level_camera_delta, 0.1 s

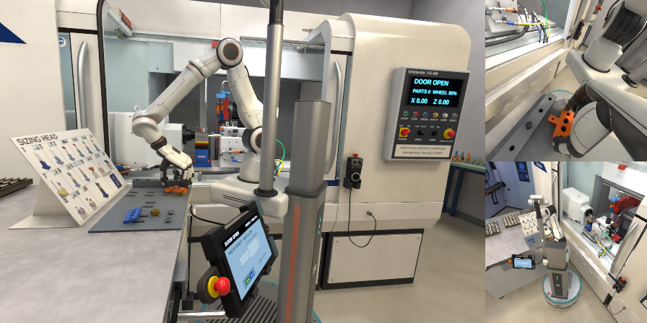R -274 310 980, -15 97 19, 96 10 25, 47, tips 21 20 177, 21 113 178, 9 62 106, -14 57 94, -30 56 84. Base. Camera 1273, 1 20 98, 100 -4 0

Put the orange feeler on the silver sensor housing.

R500500500500500500498t500504500i500498500m500500500r500500500l500500499 B500500500
